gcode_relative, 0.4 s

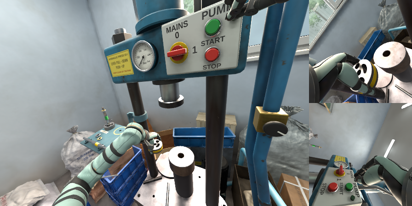R 409 96 1363, 68 69 -23, -52 68 52, 0, tips 12 33 104, 18 40 105, 4 40 105. L 491 418 896, 11 2 -99, -98 -19 -11, 75, tips 12 5 104, 18 -83 106, 3 -82 105. Base. Head 43 10. Camera 197 66 1310, 66 67 -34, 66 -73 -16

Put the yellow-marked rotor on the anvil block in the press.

T2 G91 G1 X56.9 Y-46.6 Z-38.1 A0.3 B0.0 C-0.4 S60.2
